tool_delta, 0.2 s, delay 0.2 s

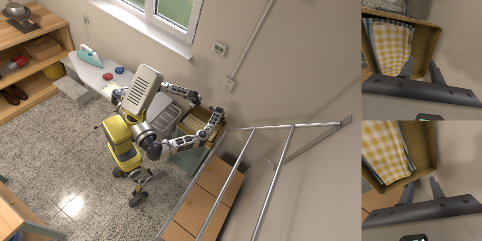R 531 1200 910, 34 89 30, 51 -44 74, 40. L 354 1198 1033, 37 89 29, 51 -45 74, 40. Base. Camera 2195, 14 80 58, 98 -18 0

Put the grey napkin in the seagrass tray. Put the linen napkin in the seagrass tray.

R498508483 L498508483 B500500500
